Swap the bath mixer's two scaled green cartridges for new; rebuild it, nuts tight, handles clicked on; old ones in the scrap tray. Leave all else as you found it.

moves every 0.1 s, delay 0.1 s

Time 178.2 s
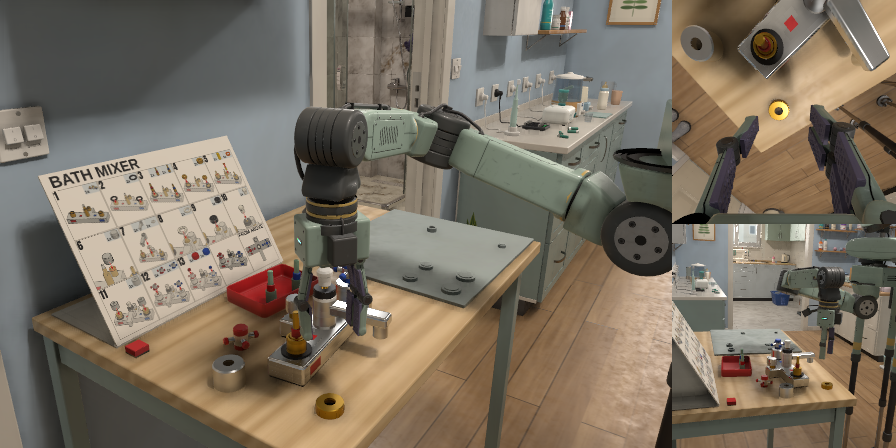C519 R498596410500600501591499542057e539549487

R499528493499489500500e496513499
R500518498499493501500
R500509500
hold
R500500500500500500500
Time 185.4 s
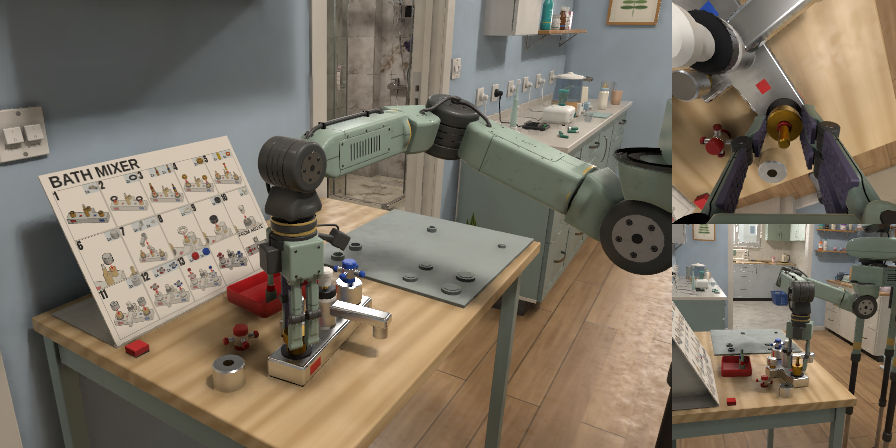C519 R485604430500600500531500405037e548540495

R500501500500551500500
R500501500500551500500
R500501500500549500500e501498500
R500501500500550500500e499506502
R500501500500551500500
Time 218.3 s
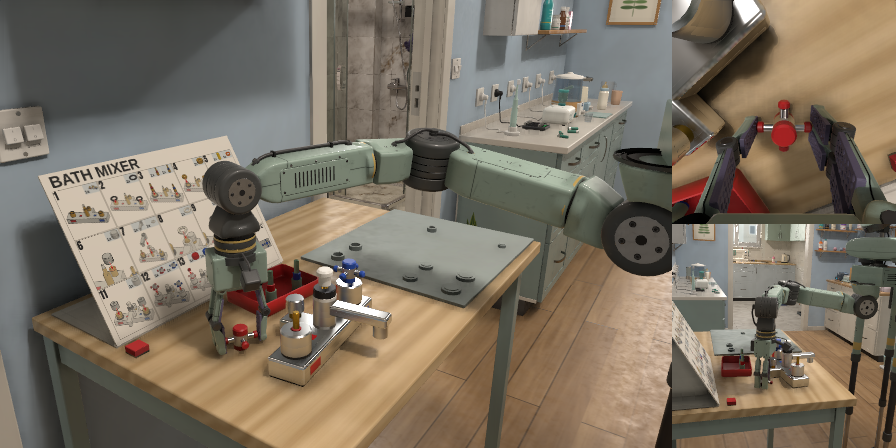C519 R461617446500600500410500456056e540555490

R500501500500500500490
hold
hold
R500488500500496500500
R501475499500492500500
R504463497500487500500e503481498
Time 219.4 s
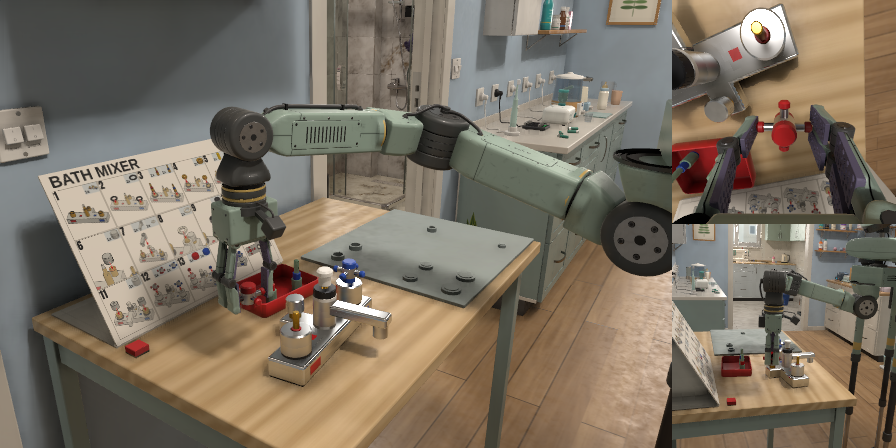C519 R470592440499600500433500426056e544543491

R533489478500483499500
R531496480500485499500
R524501484500488499500
R515503489500492499500
R507503495
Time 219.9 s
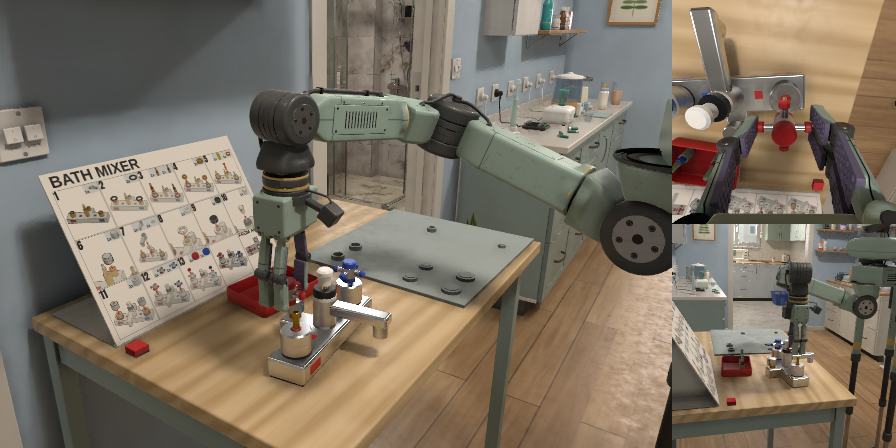C519 R484590431499600501454500411056e547541494

hold
hold
hold
R500505500
R500511500
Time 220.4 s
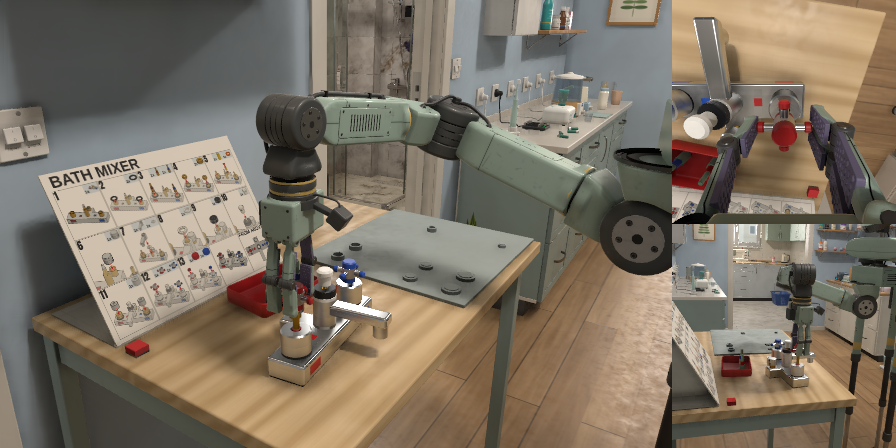C519 R485591430500600501455500411056e547542494

R500516500
R500517499e500507503
R500514500e500504502
R500510500e501502502
R500506500499499500500
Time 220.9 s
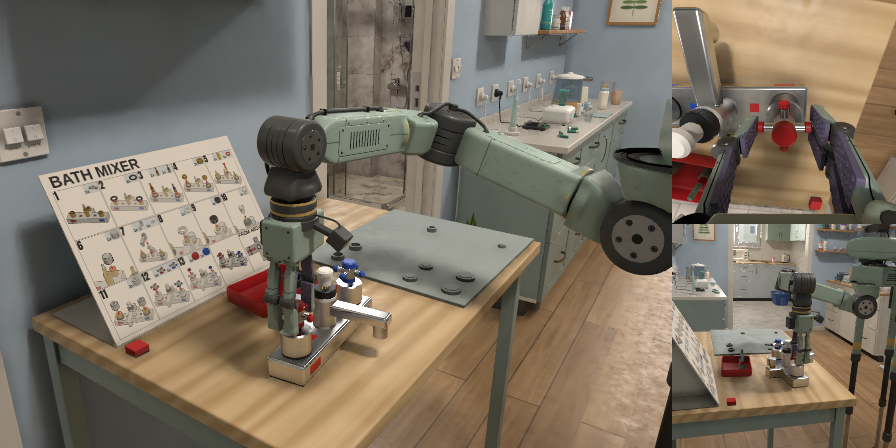C519 R485598430500600501455500411056e547545495

hold
R499501500
R499499500500500500500
R499498500
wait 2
R500500500
R500501500500500500514
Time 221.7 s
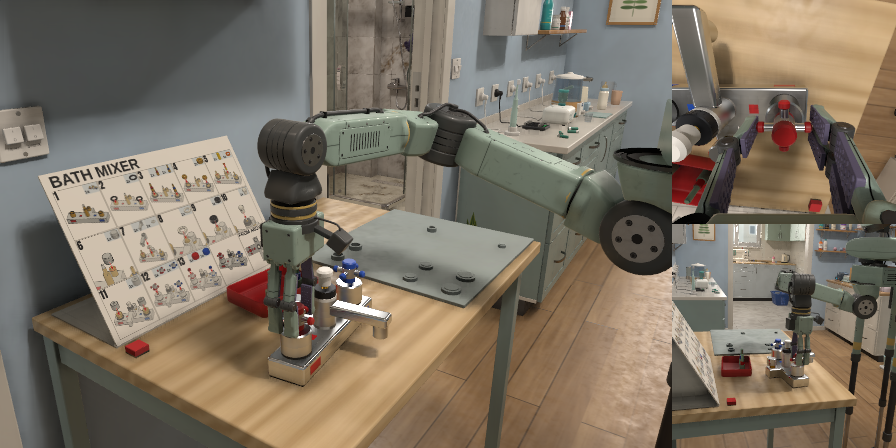C519 R485598430500600500455500411056e547545496

R500501500500500500511
hold
hold
hold
hold
R500490500
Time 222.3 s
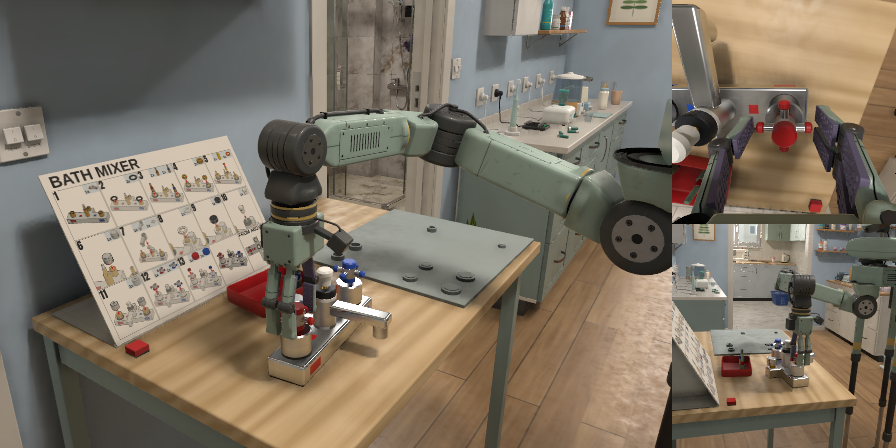C519 R485599430500600500455500411067e547545496

R500479500500500500540
R500467500500500500540
R500461500500500500540e502480493
R500461499500500500540e502480492
R500468499500500500538e501486493
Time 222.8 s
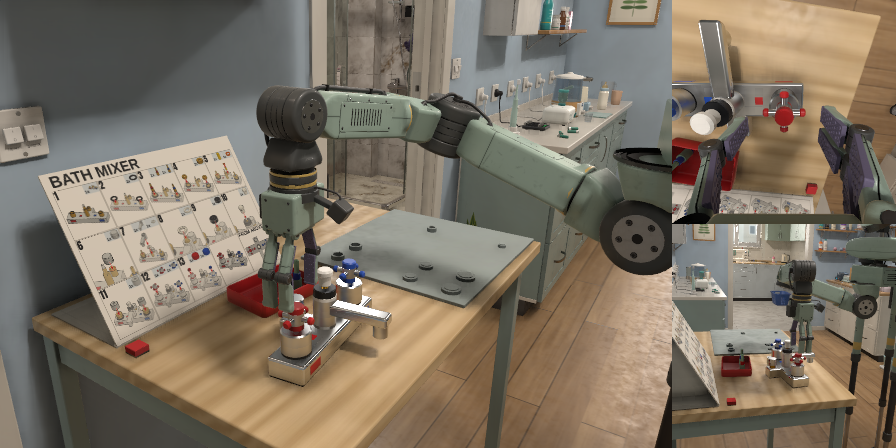C519 R485583430500600500455500411086e548537493

R500477500e501489494
R500485500
R500493500
hold
hold
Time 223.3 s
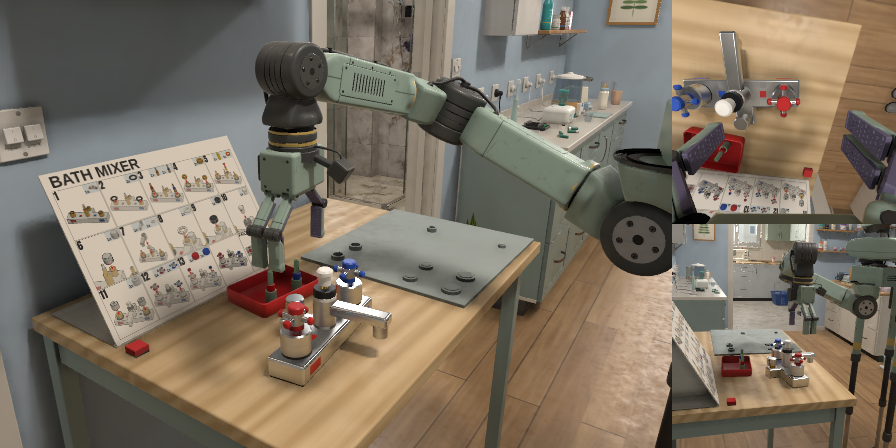C519 R485574430500600500455500411120e548534491

hold
hold
R500501501
hold
hold
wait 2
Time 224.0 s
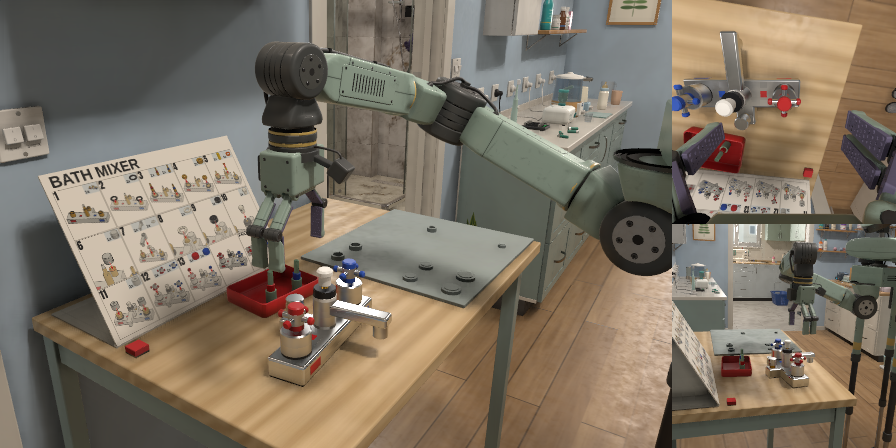C519 R485574430500600500455500411120e548534491

hold
hold
hold
hold
hold
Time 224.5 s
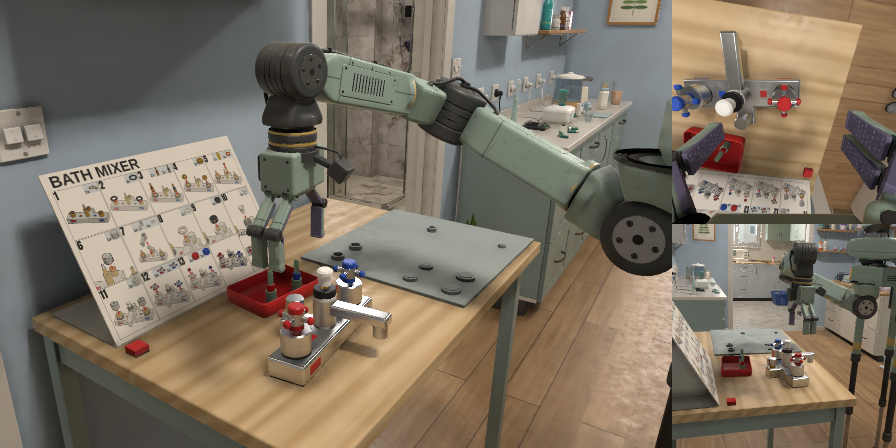C519 R485574430500600500455500411120e548534491

done
